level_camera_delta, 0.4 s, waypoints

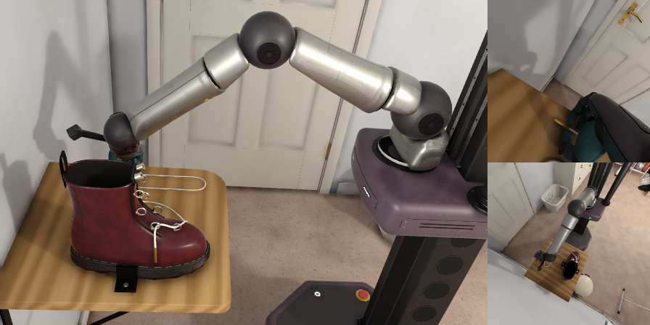R -231 752 936, -11 99 -1, -5 0 100, 5, tips 18 33 106, 18 61 108, 6 43 74, -10 40 66, -21 39 59. Base. Camera 748, 6 59 81, 99 -11 0

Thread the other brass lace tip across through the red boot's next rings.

R500503501500500499495t499504500i500496500m500500500r500500500l500500500 B500500500
